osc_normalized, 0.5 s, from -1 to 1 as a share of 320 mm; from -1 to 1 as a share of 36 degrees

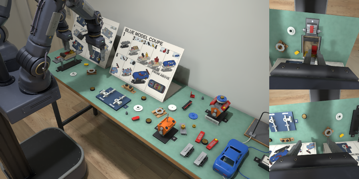R 413 -199 162, 0 0 -100, -1 100 0, 89. L 394 81 114, 0 0 -100, 0 100 0, 18. Base. Camera -285 -1116 807, 59 53 -62, 67 -74 1

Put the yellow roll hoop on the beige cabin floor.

[0.000, 0.000, 0.000, 0.000, 0.000, 0.000, -0.62, 0.001, 0.002, 0.076, 0.001, 0.003, 0.014, 0.59, 0.000, 0.000, 0.000]
